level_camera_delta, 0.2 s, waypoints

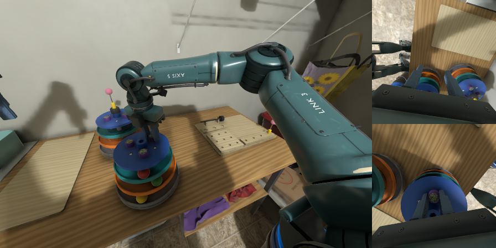R -121 272 349, 5 99 12, 92 0 -39, 27. L -394 132 219, 1 100 0, -37 0 93, 54. Base. Camera 463, 0 54 84, 100 0 0

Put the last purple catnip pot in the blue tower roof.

R500503500500500500497 L500500500
